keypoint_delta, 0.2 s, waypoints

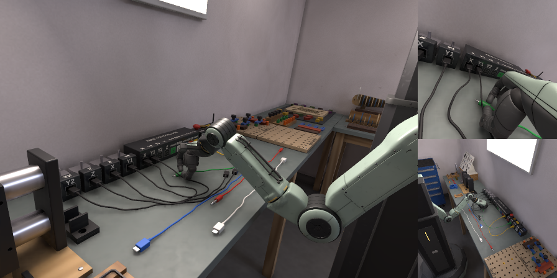R -53 419 796, -17 98 8, -40 -14 90, 0, tips 23 44 128, 24 71 131, 8 54 76, -14 52 68. Base. Camera 425, 3 33 94, 100 -9 0

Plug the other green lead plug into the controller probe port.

R504506491501500499501500499t500508496i502489494m500500500r500499500 B500500500
